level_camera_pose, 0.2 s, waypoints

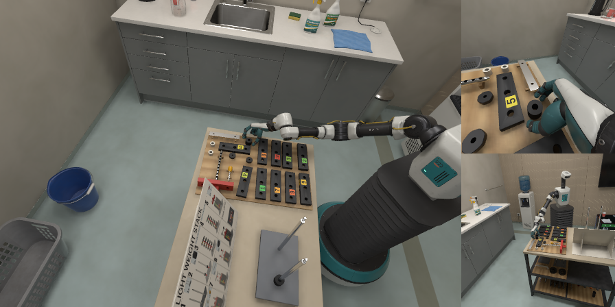R 176 1015 852, -39 85 -36, -68 0 73, 52, tips 15 14 124, 24 80 126, 6 80 125, -10 40 66, -21 39 59. Base. Camera 1048, 6 80 60, 100 -7 0
R544754463461585464432500573052t500500500i500500500m500500500r500500500l500500500 B500500500

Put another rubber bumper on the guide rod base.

Rl501500499
